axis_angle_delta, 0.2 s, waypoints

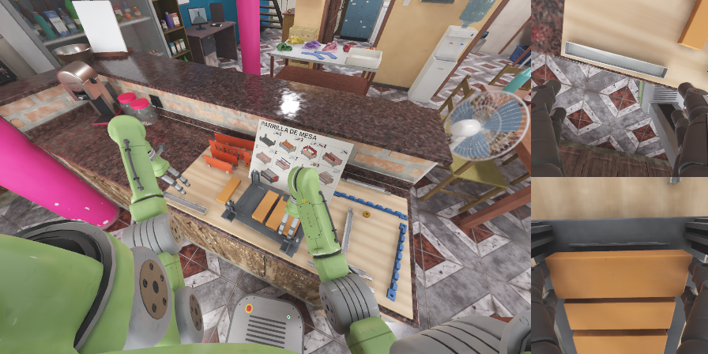R 446 -42 997, 0 0 -100, -94 34 0, 126, tips 18 -81 142, 18 80 143, -18 80 143, -18 -81 142. L 441 457 1114, 0 0 -100, 0 -100 0, 126, tips 18 74 147, 18 -74 147, -18 -74 147, -18 74 147. Base. Camera 108 14 1666, 62 11 -78, 17 -99 0

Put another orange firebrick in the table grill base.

right position: -0.1 0.0 -0.8; rotation: -0.69 0.73 0.00 0.1; thumb: 0.0 3.2 0.8; index: 0.0 -4.3 0.8; middle: 0.0 -4.4 0.8; ring: 0.0 4.8 0.9
left position: 0.0 0.0 0.0
base: 0.0 0.0 0.0
